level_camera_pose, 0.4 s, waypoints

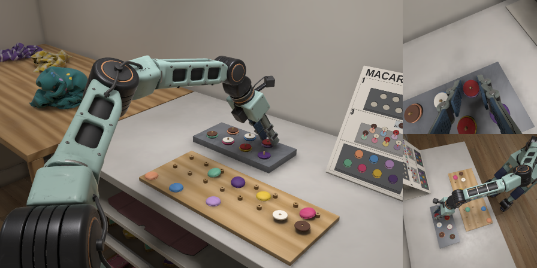R 178 569 1131, 43 84 34, 61 1 -79, 32. Camera 1421, -1 44 90, 100 3 0
R545642533543584534561501421032

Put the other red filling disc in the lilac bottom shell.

R545643533543584534561501421043
